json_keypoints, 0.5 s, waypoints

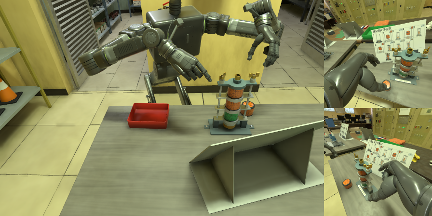R 535 -75 258, 1 59 -80, 98 16 13, 59, tips 15 -4 125, 15 97 125, 6 44 75, -10 40 66, -22 39 60. L 523 187 261, 14 -41 -90, -98 -19 -6, 67, tips 15 -6 125, 24 -88 126, 6 -87 125, -10 -41 66, -21 -39 60. Base. Camera 1150 -392 638, -77 19 -61, 29 95 -7
{"right": {"points": [533.4, -146.2, 354.5, 496.2, -81.0, 252.8, 573.9, -68.5, 263.4], "thumb": [15.2, -4.1, 124.6], "index": [15.3, 97.1, 125.3], "middle": [6.1, 43.7, 74.6], "ring": [-10.1, 40.2, 66.4], "little": [-21.7, 38.7, 59.8]}, "left": {"points": [505.9, 236.7, 369.2, 480.0, 178.8, 258.4, 565.1, 195.8, 263.7], "thumb": [14.5, -5.6, 124.6], "index": [23.9, -87.7, 125.5], "middle": [6.2, -87.4, 125.4], "ring": [-10.1, -40.5, 65.8], "little": [-21.0, -39.0, 59.8]}, "base": [0.0, 0.0, 0.000]}

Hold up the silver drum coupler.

{"right": {"points": [610.0, -147.0, 224.6, 556.5, -50.3, 163.2, 634.9, -38.3, 165.0], "thumb": [15.3, -3.3, 124.7], "index": [15.4, 96.8, 125.2], "middle": [6.1, 43.7, 74.7], "little": [-21.4, 38.7, 59.9]}, "left": {"points": [465.2, 200.5, 267.1, 491.4, 111.6, 179.2, 558.5, 167.2, 186.5], "thumb": [14.4, -5.6, 124.5], "index": [23.8, -87.5, 125.5], "middle": [6.1, -87.6, 125.4], "ring": [-10.1, -40.5, 65.5], "little": [-20.7, -39.0, 60.0]}, "base": [0.1, -0.1, 0.000]}
